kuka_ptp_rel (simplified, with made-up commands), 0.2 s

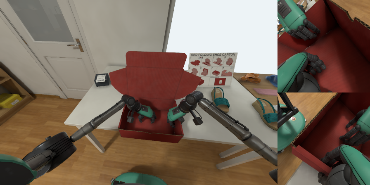R joints 37 41 -46 101 63 -87 -50, 415 -175 831, 1 -38 -93, -3 93 -38, 9, tips 16 39 120, 24 63 128, 4 63 128, -13 61 124, -28 55 109. L joints 32 23 -45 90 61 -68 -46, 435 6 797, 2 0 -100, -12 99 0, 54, tips 13 -13 124, 21 -82 125, 4 -82 125, -13 -83 121, -28 -85 109. Torso joints 297. Base. Head 7 39. Camera 110 12 1358, 72 10 -68, 12 -99 -1

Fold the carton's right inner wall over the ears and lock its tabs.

R: PTP_REL {A1 -1.29, A2 0.80, A3 1.72, A4 -0.10, A5 2.73, A6 2.02, A7 -1.68}
R: GRIP(0.0)
L: GRIP(50.6)
L: SET_thumb({thumb_x 1.2, thumb_y -0.1, thumb_z 0.7})
